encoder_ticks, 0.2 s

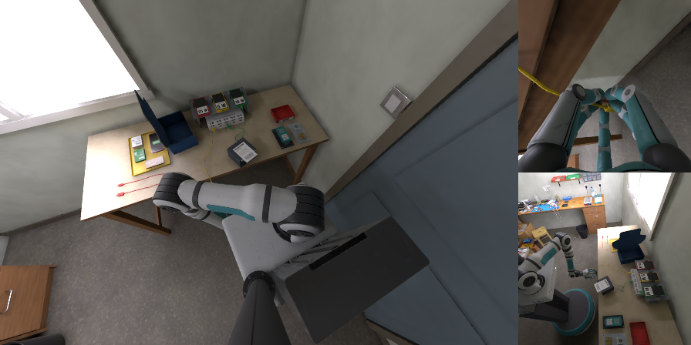R joints -55 85 115 -131 79 35, 438 217 731, 92 2 -39, -38 32 -87, 21, tips 0 -14 146, 14 -4 146, 10 12 146, -16 20 146, -13 -4 145. Torso joints 766. Base. Camera -1 161 1692, 42 -21 -89, -44 -90 0
1423,3013,3354,553,2949,2452,21,0,-14,146,14,-4,146,10,12,146,-16,20,146,-13,-4,145,766,0,0,2048

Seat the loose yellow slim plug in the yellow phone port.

1421,3017,3350,555,2949,2453,0,0,-9,143,5,-2,141,4,5,142,-10,13,142,-5,-2,141,766,0,0,2048
